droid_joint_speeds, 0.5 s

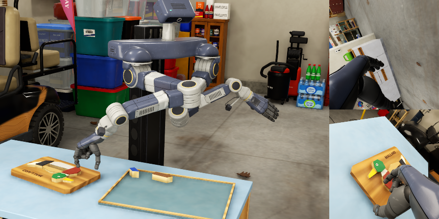R joints -4 83 104 102 -109 -52 51, 228 -543 80, 0 0 -100, -76 -65 0, 38, tips 15 11 124, 15 83 126, 7 44 73, -10 41 63, -22 39 58. L joints -70 49 100 139 -48 -60 -92, 307 409 166, -18 84 -50, -96 -3 29, 96, tips 15 12 123, 21 -106 124, 4 -106 125, -13 -107 122, -28 -104 102. Torso joints 506. Base. Camera 1586 -1289 706, -75 61 -25, 63 78 3

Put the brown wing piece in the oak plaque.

[-0.79, 0.20, 0.20, 0.30, 0.33, 0.45, -0.77, 0.61, 0.000, 0.000, 0.000, 0.000, 0.000, 0.000, 0.000, -0.002, 0.001, 0.000, 0.000, 0.007, 0.001, 0.000, 0.002, -0.01, 0.00, 0.01, 0.00, 0.00, 0.00, 0.00, 0.00, 0.000, 0.000, 0.000, 0.000, 0.000, 0.000, 0.000, 0.000, 0.000, 0.000, 0.000, 0.000, 0.000, 0.000, 0.000, 0.001, 0.000, 0.000, 0.000]
